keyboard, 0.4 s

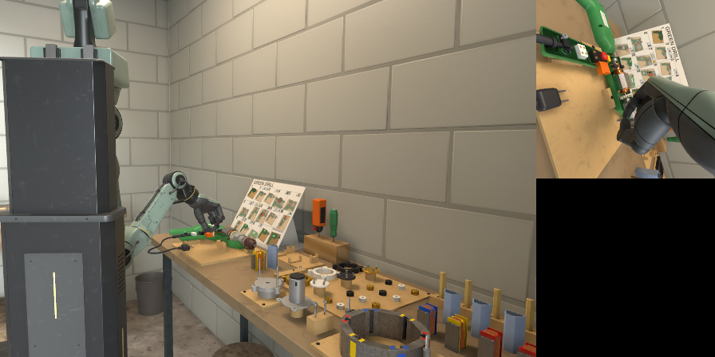R -208 341 1436, 41 90 -15, 45 -6 89, 0, tips 22 43 129, 25 64 131, 8 53 83, -13 49 73. Base. Camera 431, 0 9 100, 100 -1 0

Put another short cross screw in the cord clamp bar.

> a76 f2 w61 q6
